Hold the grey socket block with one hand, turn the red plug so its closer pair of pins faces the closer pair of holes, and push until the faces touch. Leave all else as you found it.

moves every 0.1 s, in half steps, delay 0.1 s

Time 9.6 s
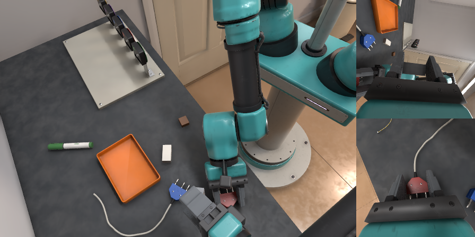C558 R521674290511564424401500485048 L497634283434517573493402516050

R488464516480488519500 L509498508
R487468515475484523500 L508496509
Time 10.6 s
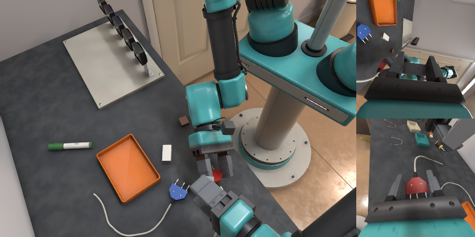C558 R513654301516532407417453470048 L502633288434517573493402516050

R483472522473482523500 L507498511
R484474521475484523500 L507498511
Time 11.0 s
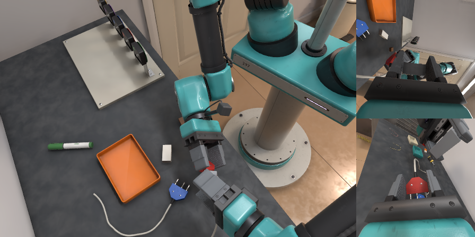C558 R510649305522519404429435471048 L503633290434517573493402516050

R486478517473482523500 L504500509
R487478515474482522500 L503500511
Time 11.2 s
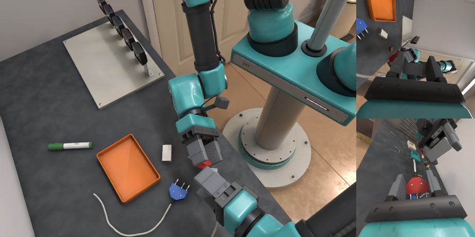C558 R508646307527512404437427473048 L504633292434517573493402516050

R489480512475484523500 L501500510
R490482510474484524500 L500500507
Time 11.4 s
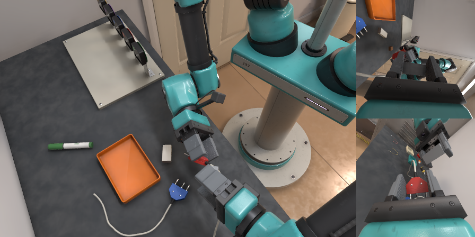C558 R507644309532505406446419477048 L504633293434517573493402516050

R491482508474482524500 L500498507
R492484507473482523500 L499500509
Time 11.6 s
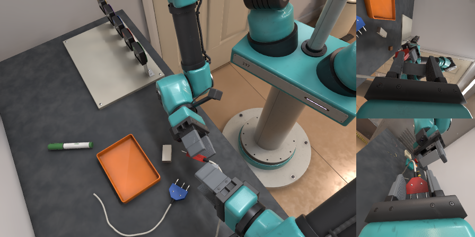C558 R505641310539498408457411484048 L504633294434517573493402516050

R494486506474484522500 L499500509
R498488503475484523500 L498500508
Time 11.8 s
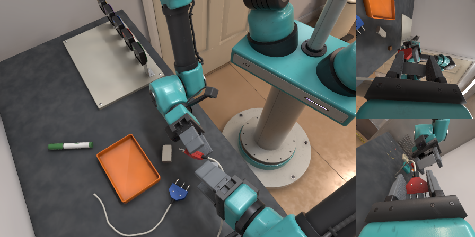C558 R505640311544494411464408488048 L504632294434517573493402516050

R499488502474482524500 L497500505
R498488499474482524500 L497502505
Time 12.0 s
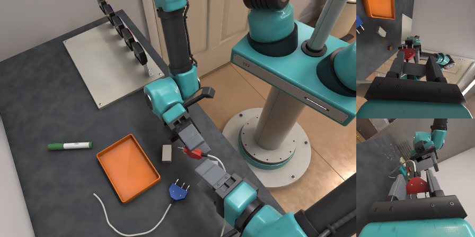C558 R504638311552489415475403497048 L504632296434517573493402516050

R501490498475484523500 L497502505
R506492494478486518500 L497500505
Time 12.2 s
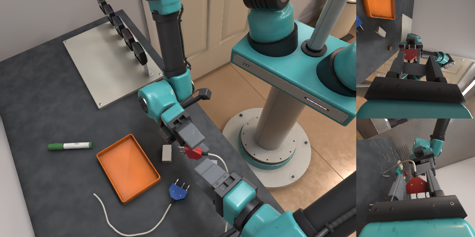C558 R504636311559486420484401506048 L504633296434517573493402516050

R508494491485490514500 L495500504
R504494493491494508500
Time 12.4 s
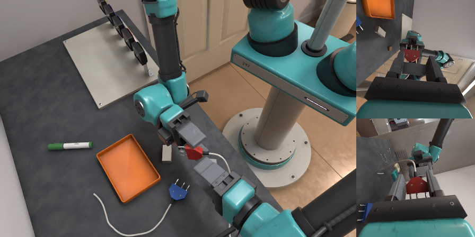C558 R504636311563484424489401512048 L503633297434517573493402516050

R502498497
hold
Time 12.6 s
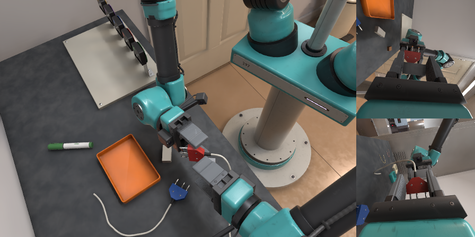C558 R505635310566483427493402517048 L503633297434517573493402516050

R500500500
hold
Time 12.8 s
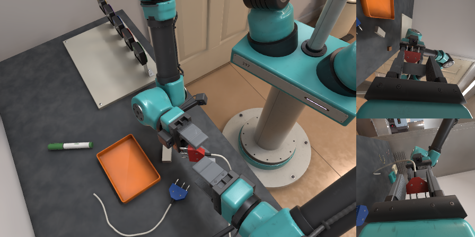C558 R505635310567483427493402517048 L503633297434517573493402516050

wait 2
R529496494
R556490486
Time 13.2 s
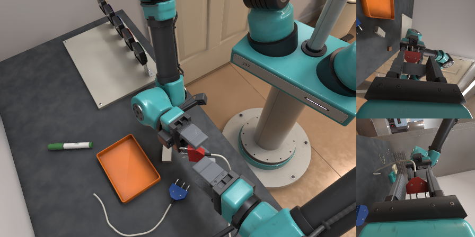C558 R505635310567483427493402517048 L503633297434517573493402516050

R572488484499500497500
R569486484
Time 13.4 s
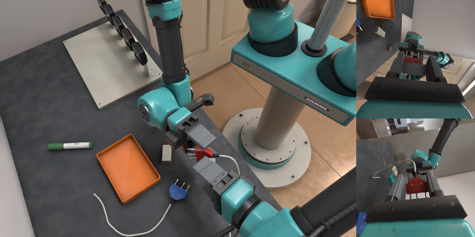C558 R511634308567483427493402517048 L503633297434517573493402516050

R560484479499502497500
R545484475
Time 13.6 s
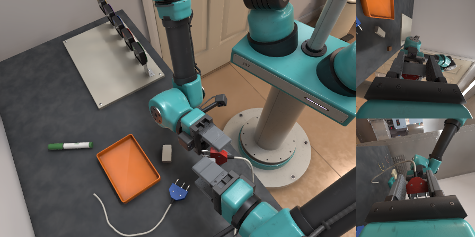C558 R519633307566482427492402517048 L503633297434517573493402516050

R525488473498500499500
R506492473
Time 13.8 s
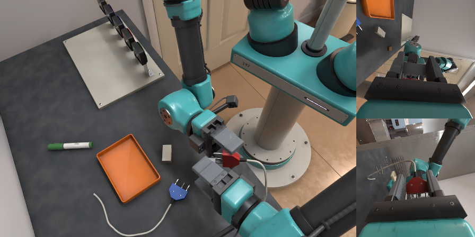C558 R524631304566481427492402518048 L503633297434517573493402516050

R498496480
R496496486
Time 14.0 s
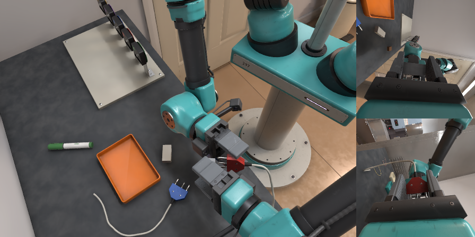C558 R525630301566481427491402518048 L503633297434517573493402516050

R498498492
hold
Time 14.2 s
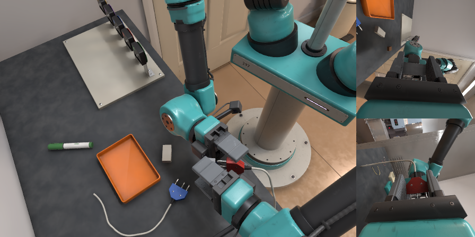C558 R525630299566481427491402518048 L503633297434517573493402516050

R500500500
hold
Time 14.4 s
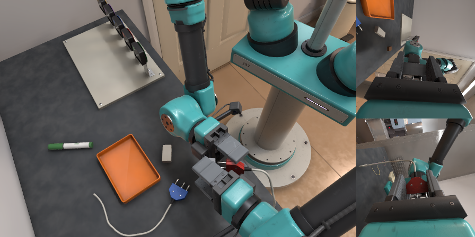C558 R524630299566481427491402518048 L503633297434517573493402516050

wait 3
R498500499
R496502500
R493504500
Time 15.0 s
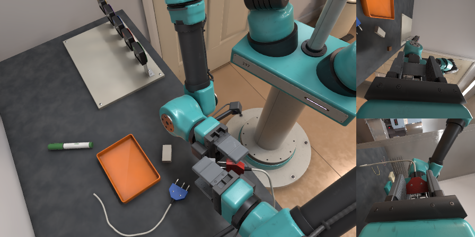C558 R524630299566481427491402518048 L503633297434517573493402516050

R490502501
R490502501
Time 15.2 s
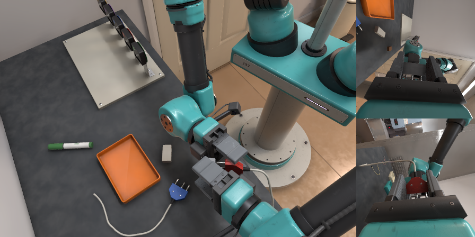C558 R524630299566481427491402518048 L503633297434517573493402516050

R487502502
R485502503 L504500498499502502500
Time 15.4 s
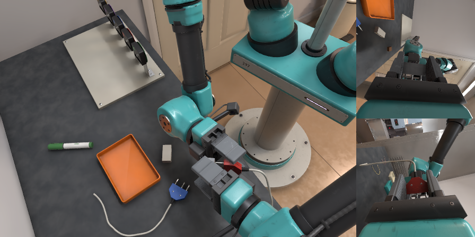C558 R523630299566481428492402518048 L502633297433517573493402516050

R485502503
R485502503
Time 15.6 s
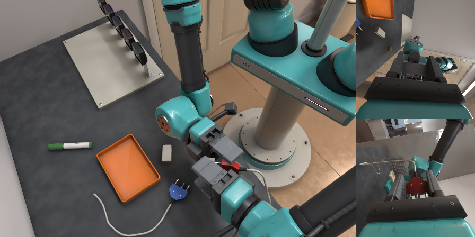C558 R522630299566481428491402518048 L502633297434517573493402517050

R486500504
R486500504
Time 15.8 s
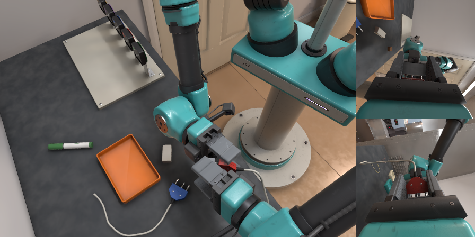C558 R521630299566481428491402518048 L503633297434517573493402517050

R484502504
R482502503
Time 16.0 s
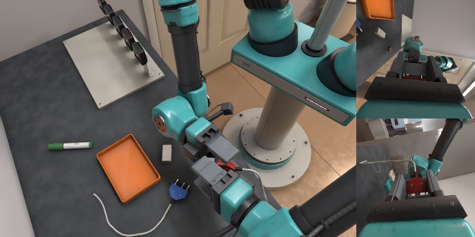C558 R520630299566481428491402518048 L502633297433517573493402517050

R479502504
R477502503 L508498498
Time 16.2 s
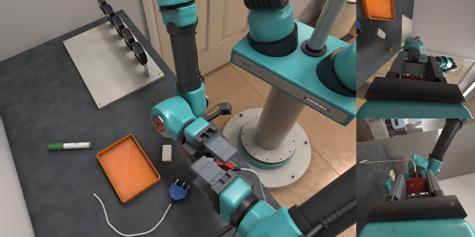C558 R519631300567481428491402518048 L502633297433517572493402517050

R475502504
R477502503
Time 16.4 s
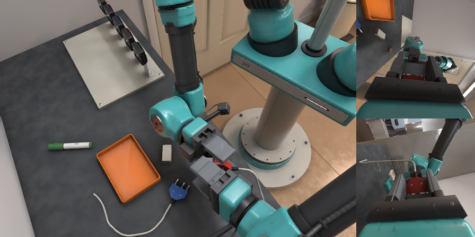C558 R518631300567481428491402518048 L502633297433517572493402517050

R476502502
R477502503
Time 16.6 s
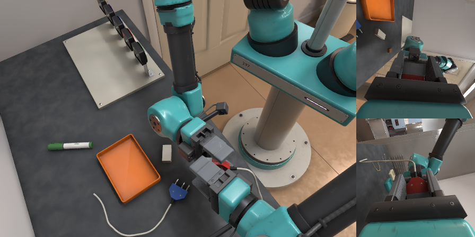C558 R517631300567481428492402518048 L501633297433517572493402517050

R480502502
R487502502
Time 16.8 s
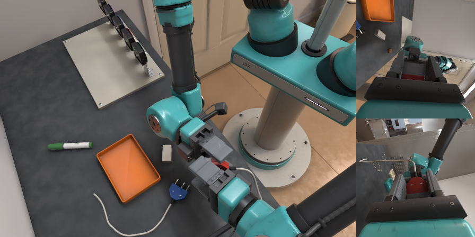C558 R517631300567481429492402518048 L501633297432517572493402517050

R491500499
R495500501
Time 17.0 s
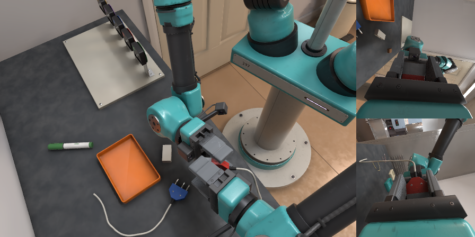C558 R517631300567481428492402518048 L501633297433517572493402517050

R497500501
R500500500
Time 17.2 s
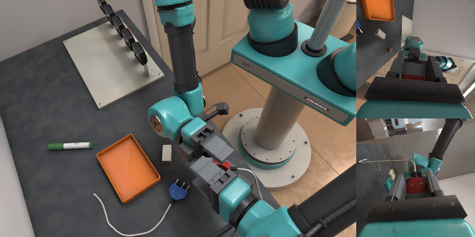C558 R518631300567481428492402518048 L502633297433517572493402517050

R503500499
R504498500
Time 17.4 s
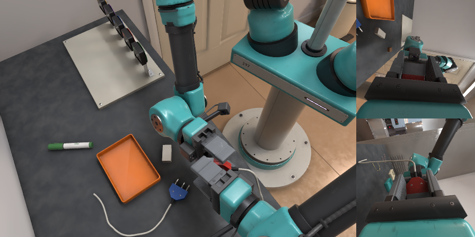C558 R518631300566481428492402518048 L502633297433517573493402517050

R504498500
R503500502
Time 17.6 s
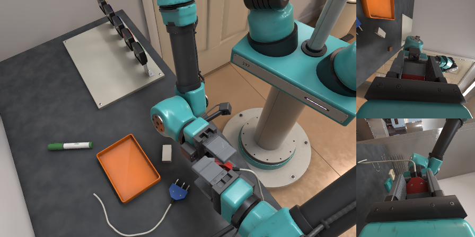C558 R519631299566481427492402518048 L503633297434517573493402517050

L501500498500500500500
hold
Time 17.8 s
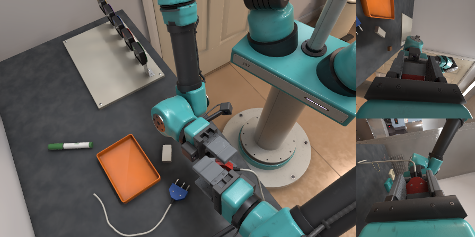C558 R519631299566481427492402518048 L503633297434517573493402517050

hold
R500500500
hold
hold
hold
R500500500
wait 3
R500500500500500500525
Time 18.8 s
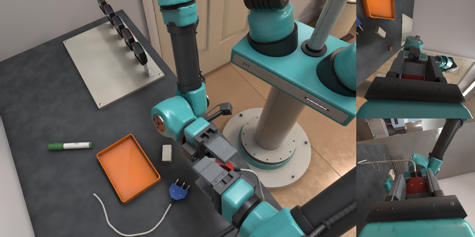C558 R519631299566481427491402518048 L503633297434517573493402517050

hold
hold
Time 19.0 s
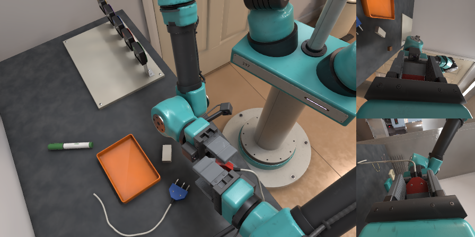C558 R519631299566481427492402518055 L503633297434517573493402517050

hold
hold
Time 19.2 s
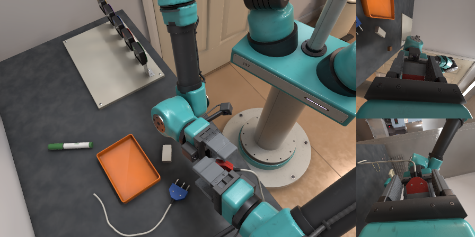C558 R519631299566481427492402518072 L503633297434517573493402517050

hold
R499500502
R494504522
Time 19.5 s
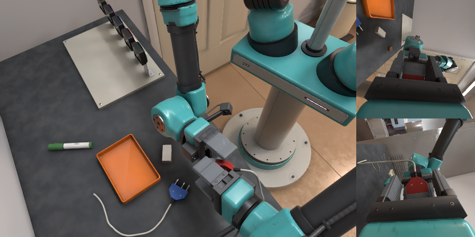C558 R519631299566481427491402518073 L503633297434517573493402517050

R485508549
R475510567503502502500 L500504500495498497500
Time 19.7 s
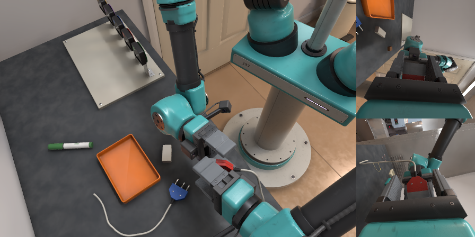C558 R518631303566481427491402518073 L503633297434517573493402517050

R471508571506504506500 L501510498487494490500
R467504573513508510500 L502514501477490487500
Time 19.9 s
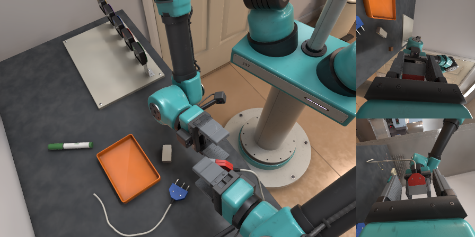C558 R516632308565482427492402517073 L503633297434519572492402518050

R464504571522512515500 L501518505472490484500
R460500569524514518500 L501518510468490484500
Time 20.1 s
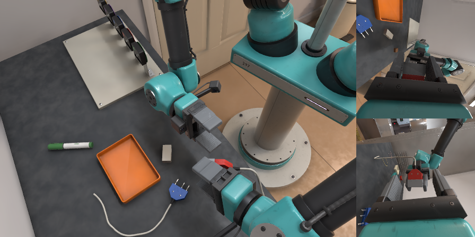C558 R512633316564487424496401513073 L503635297432527568487404525050

R458498566526516519500 L499520513465490484500
R459496564526516519500 L499520513464492486500
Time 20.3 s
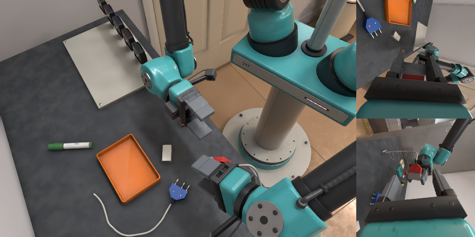C558 R508633324560498420503400504073 L503637298432539562480409536050

R459494559527516518500 L497522517464494486500
R459492555527516518500 L498524520464494486500
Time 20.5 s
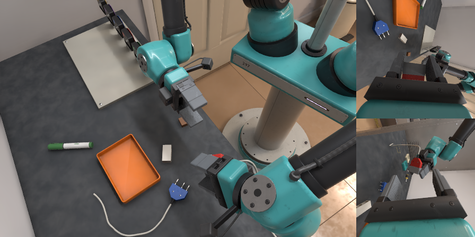C558 R502632332553513416512401492073 L503640300433553552473417550050

R460490549526516519500 L500526521466496487500
R463490544524516518500 L500526523465498489500
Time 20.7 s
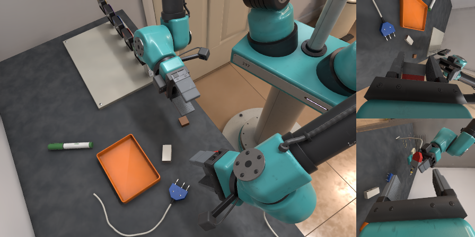C558 R498631338547525415518403481073 L503643302435563543468426559050

R470492536523514516500 L497526526464500491500
R482496524516508512500 L496528528462502494500
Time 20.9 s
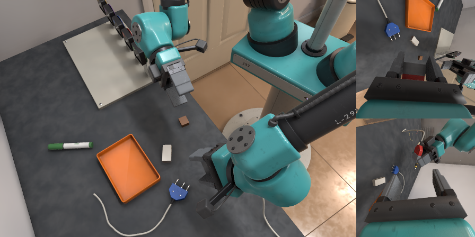C558 R495630342541533415522406474073 L503645304437569536466433566050

L497530529461504496500
L498530531462506499500
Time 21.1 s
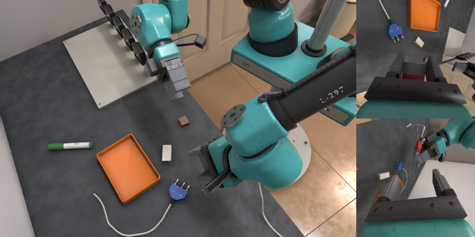C558 R493630345536540416525409467073 L502648307439575527465444575050

L495532532463506504500
L494534534465508508500
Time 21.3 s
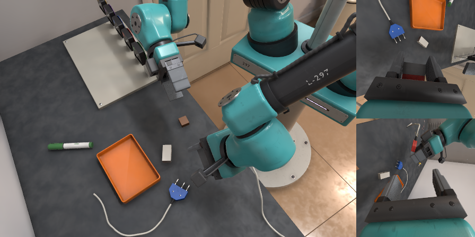C558 R492630345536541416526409467073 L502651310440578517466456583050

L493534535466510511500
L496530530469510510500
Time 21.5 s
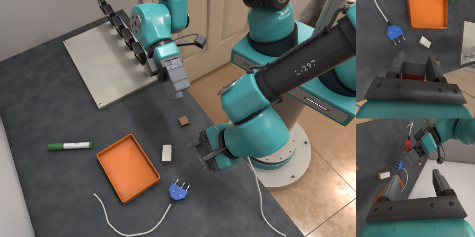C558 R492630345536541416526409467073 L501655314438578508470467590050

L498526524474508508500
L496522523479508509500
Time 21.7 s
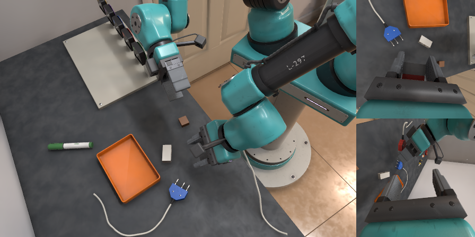C558 R493630345536541416526409467073 L501659318435576500476479595050

L495526525480510511500
R500500500500502500522 L495532529475514516500
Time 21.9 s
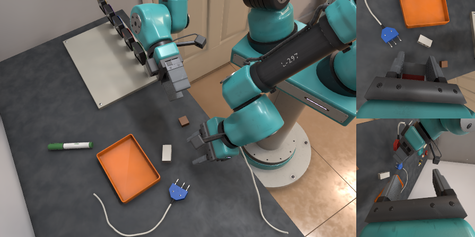C558 R493630345536541416526409467073 L500662320432574497480486597050

L494536531476516518500
L492540530481516521500
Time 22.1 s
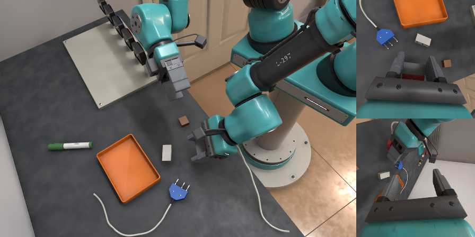C558 R492630345535541416525409466078 L500665323428569494486494599050

L495542525489514515500
L499542518498508503500
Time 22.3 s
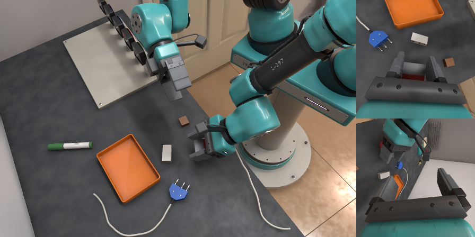C558 R492630345535541416525409466094 L499670327423563494492500600050

L499536509
L500524504501500498500
